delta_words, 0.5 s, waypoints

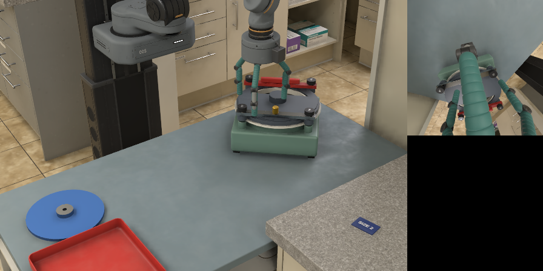R 127 810 1464, 0 100 1, -96 0 -26, 128. Base. Camera 993, -2 53 85, 100 3 0

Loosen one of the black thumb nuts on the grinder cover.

R right 61 up 16 away 6 cw 60 close 44 B500500500
